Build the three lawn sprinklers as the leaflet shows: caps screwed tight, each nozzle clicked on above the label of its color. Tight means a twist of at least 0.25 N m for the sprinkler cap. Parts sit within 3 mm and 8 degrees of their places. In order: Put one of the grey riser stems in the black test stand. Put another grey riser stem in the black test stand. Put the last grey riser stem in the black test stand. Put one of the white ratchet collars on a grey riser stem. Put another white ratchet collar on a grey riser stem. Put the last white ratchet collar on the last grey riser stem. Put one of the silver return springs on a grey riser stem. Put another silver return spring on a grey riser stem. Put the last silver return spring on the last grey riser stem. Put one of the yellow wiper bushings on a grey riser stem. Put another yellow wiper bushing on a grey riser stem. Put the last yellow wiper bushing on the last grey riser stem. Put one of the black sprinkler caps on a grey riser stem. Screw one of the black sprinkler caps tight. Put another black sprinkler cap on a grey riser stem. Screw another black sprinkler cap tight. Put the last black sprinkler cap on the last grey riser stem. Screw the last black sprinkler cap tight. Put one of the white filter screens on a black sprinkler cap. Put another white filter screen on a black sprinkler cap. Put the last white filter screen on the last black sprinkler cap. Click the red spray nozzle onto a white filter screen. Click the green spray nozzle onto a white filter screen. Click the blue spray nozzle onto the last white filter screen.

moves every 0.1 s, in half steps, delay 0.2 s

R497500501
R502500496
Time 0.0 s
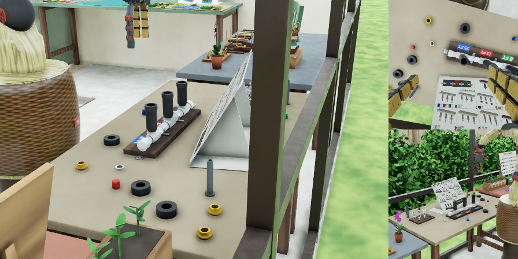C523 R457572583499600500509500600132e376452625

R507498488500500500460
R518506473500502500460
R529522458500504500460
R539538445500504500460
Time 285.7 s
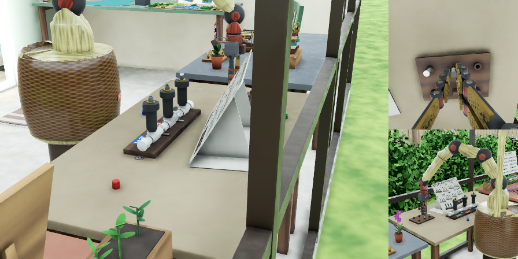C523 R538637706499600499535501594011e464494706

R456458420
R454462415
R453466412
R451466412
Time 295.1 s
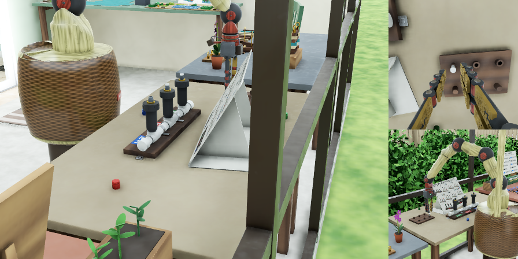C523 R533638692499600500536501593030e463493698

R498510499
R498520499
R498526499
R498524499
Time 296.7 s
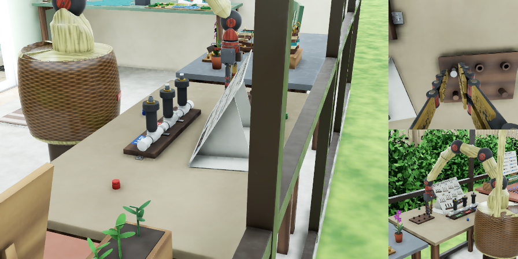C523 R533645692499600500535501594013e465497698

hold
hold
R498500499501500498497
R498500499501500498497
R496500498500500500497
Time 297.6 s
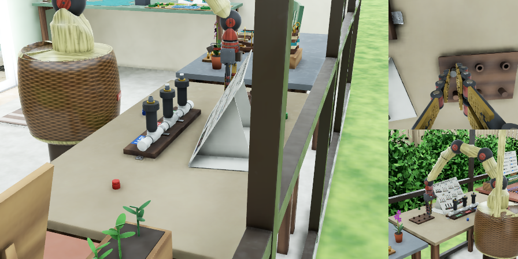C523 R533645692499600500535500594012e465497698

R497490501
R497476501
R498456499
R496444494
R482438471
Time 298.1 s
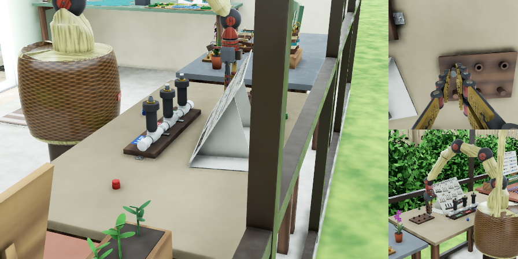C523 R533641692499600500535500594012e463493698

R461442444
R450450424
R447458416
R444466411
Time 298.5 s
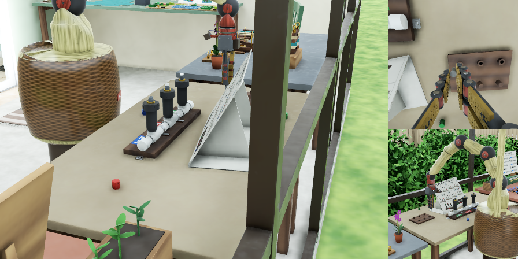C523 R527627682500600500535500594012e454484694

R445468409
R445470409
R445470409
R446472407
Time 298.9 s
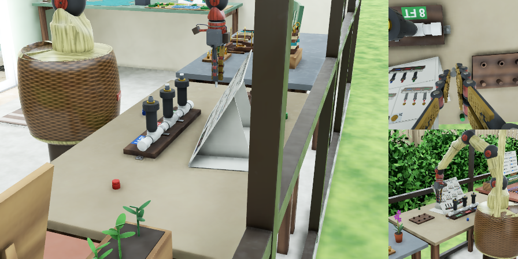C523 R517621666500600501535499594012e444477685

R447474406
R447474406
R446474407
R446474407
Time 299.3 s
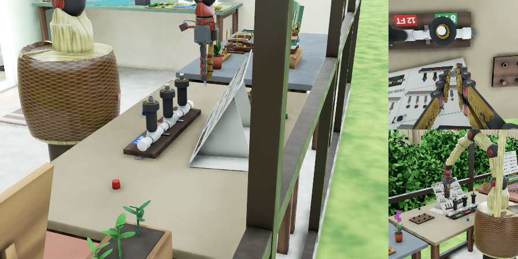C523 R504614643500600501535499594012e436473677

R443476408
R441478409
R437478412
R434478415
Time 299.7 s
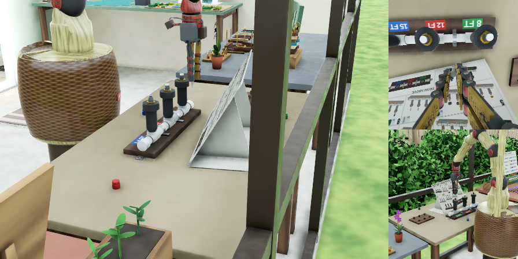C523 R494609626500600501535499594012e429471670

R431478418497502501500
R425480420
R423482426497500501500
R431486438
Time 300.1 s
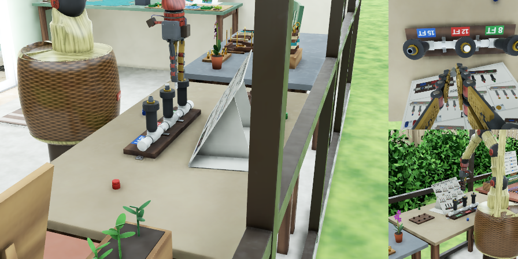C523 R478603606500600501536499593012e421469664

R442490453
R460496467
R474502480
R486504492
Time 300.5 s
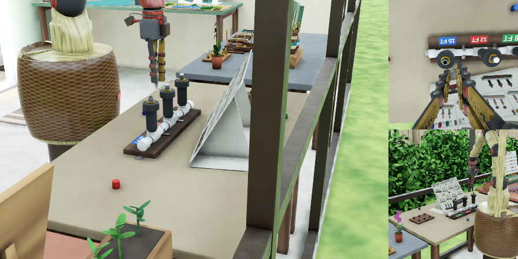C523 R466601596500600501536499593012e415468660

R494502499
hold
hold
hold
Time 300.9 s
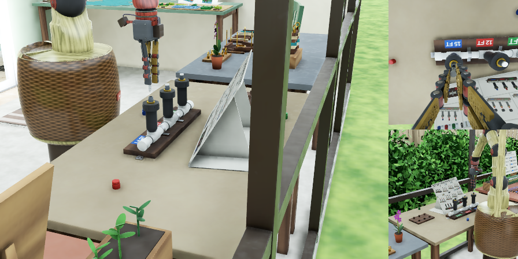C523 R464601594499600500536500593012e415468660

hold
R498500506
hold
R498500504
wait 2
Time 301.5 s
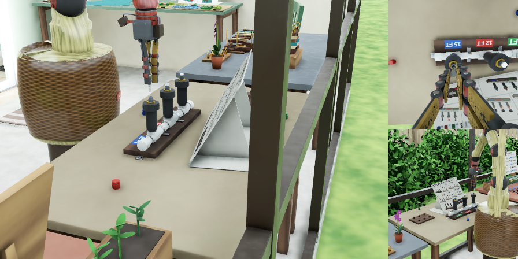C523 R464601594499600500536500593012e414468660

R499510502
R502520501
R501522503
R499514502
R497510501
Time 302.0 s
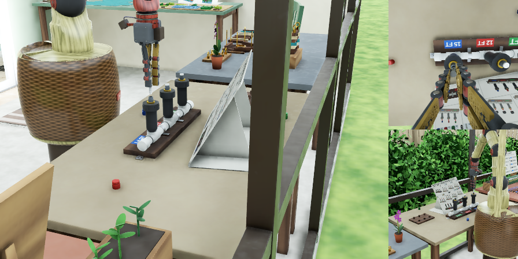C523 R464604594499600501536500593012e416469659

R497512501
R498516504
R498518504
R498518504
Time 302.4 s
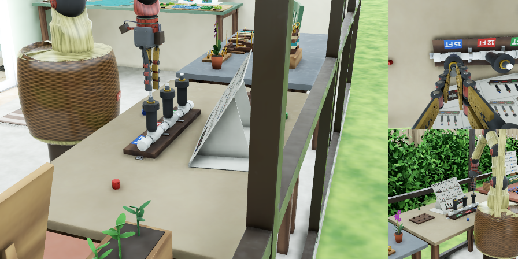C523 R464607594499600501536500593012e417470658

R499520502
R498518504
R498516504
hold
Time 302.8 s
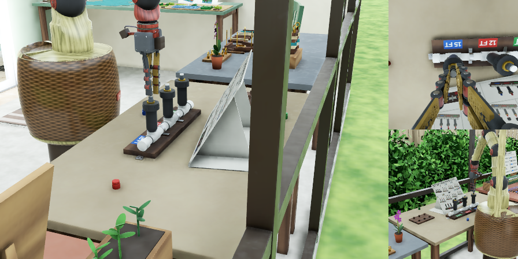C523 R464611594499600500536500593012e418472656

hold
R499500502
hold
R497500501500500500515
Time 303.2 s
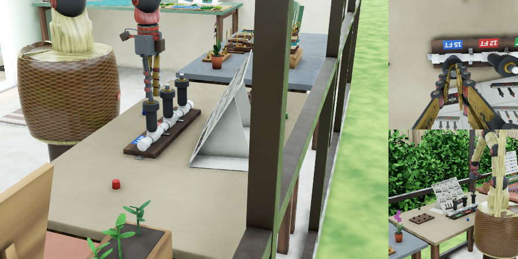C523 R464612594499600500536500593012e418473656

hold
hold
hold
hold
hold
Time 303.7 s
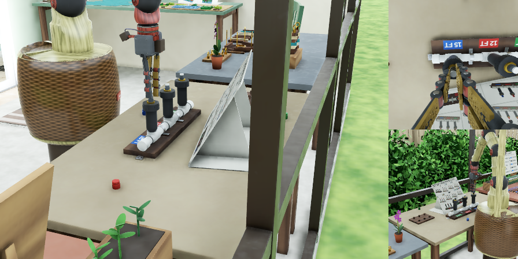C523 R464612594499600500536500593020e418473656

hold
hold
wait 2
R498486504
R498472499500500500509
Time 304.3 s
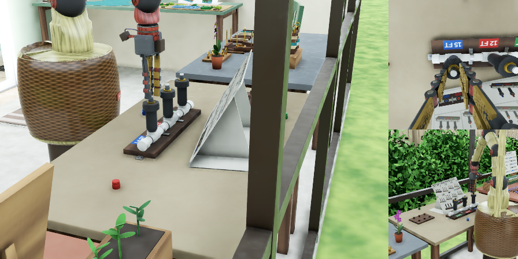C523 R464612594499600501536500593027e418473656

R492460483
R484462465
R477484436
R473512417
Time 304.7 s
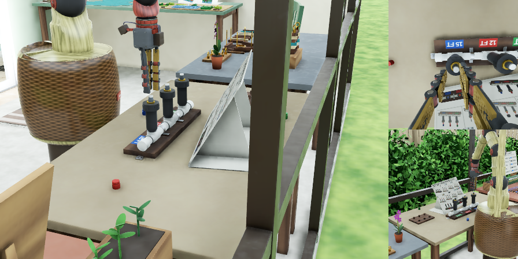C523 R463605590499600500536500593028e416470656

R469536410
R470544411
R472550414
R472554418
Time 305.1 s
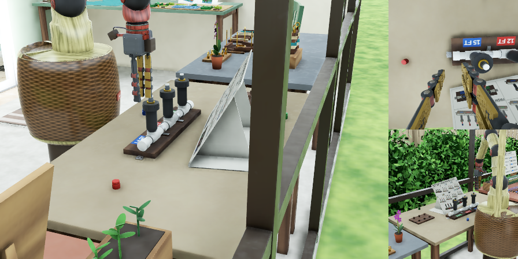C523 R457610571499600502536499593036e416478643

R471560420
R473562421
R475562422
R475562422
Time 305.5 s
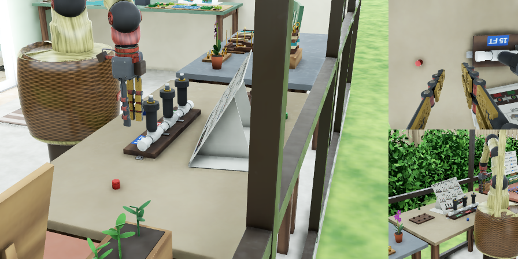C523 R451622554499600502536499593036e416491629

R474566424
R475566426
R478560439
R484548452
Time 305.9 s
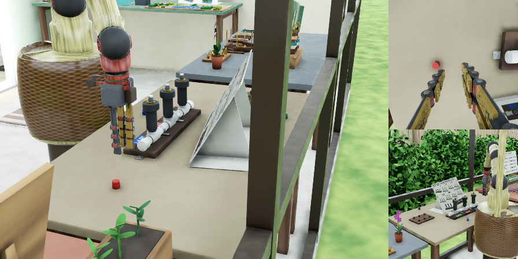C523 R446636537499600502536498593036e416508616

R489536469
R493526482
R497512492
hold
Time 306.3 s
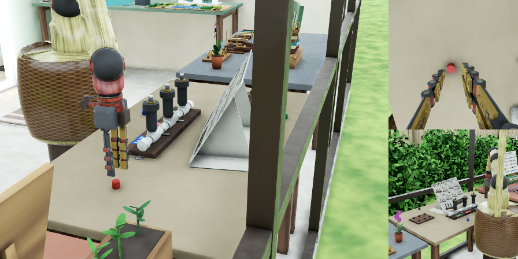C523 R444645529499600501536499593036e415518610

hold
hold
hold
R497510501
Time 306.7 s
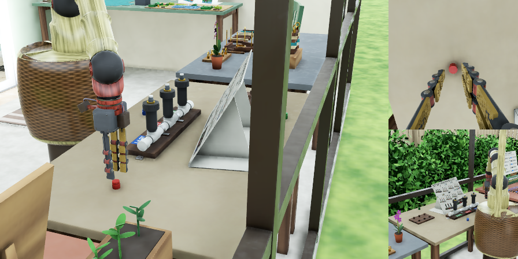C523 R444645529499600501536500593036e415518610

R497520501
R497526501
R499526502
R498526504
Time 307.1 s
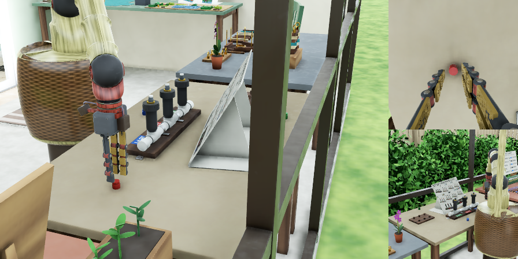C523 R444649528499600501536500593036e415520609

R498522504
R497516501
R497510501
R497506501
